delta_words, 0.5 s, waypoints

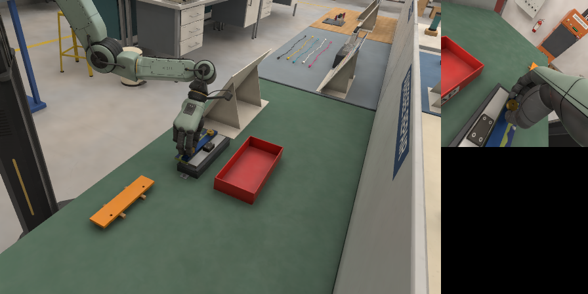R -41 639 887, 1 100 0, -41 0 -91, 30, tips 19 31 149, 31 80 150, 9 81 150, -13 48 79. Base. Camera 712, 6 57 82, 100 -10 0

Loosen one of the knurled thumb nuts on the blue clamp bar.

R up 1 cw 17 open 1t500500500i500500500m500499500r500500500 B500500500
